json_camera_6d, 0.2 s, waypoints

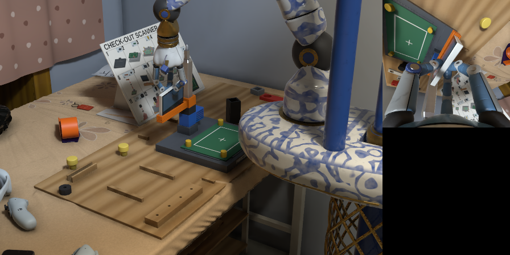R -62 -112 1727, 1 82 57, -82 -32 48, 6, tips 0 -16 146, 6 6 143, -5 7 143. Base. Camera 829, -1 -91 -42
{"arm": {"position": [-0.062, -0.112, 1.727], "rotation": [-0.574, 0.470, -0.670, -0.819, -0.315, 0.480], "gripper": 0.006, "thumb": [0.000, -0.016, 0.146], "index": [0.006, 0.006, 0.143], "middle": [-0.005, 0.007, 0.143]}, "base": [0.000, 0.000, 0.000]}

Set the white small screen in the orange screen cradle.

{"arm": {"position": [-0.065, -0.111, 1.730], "rotation": [-0.571, 0.460, -0.680, -0.820, -0.276, 0.501], "gripper": 0.003, "thumb": [0.000, 0.004, 0.135], "index": [-0.010, -0.006, 0.129], "middle": [0.011, -0.006, 0.130]}, "base": [0.000, 0.000, 0.000]}
